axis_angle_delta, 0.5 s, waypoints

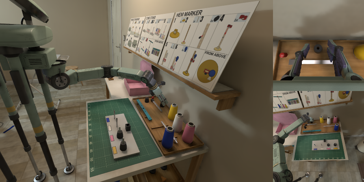R 920 -118 56, 59 0 -81, 0 -100 0, 56. Base. Camera 442 -892 549, 29 85 -43, 95 -31 4

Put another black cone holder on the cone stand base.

position: 0.1 0.1 -2.2; rotation: -0.04 1.00 0.02 5.7
base: 0.0 0.0 0.0
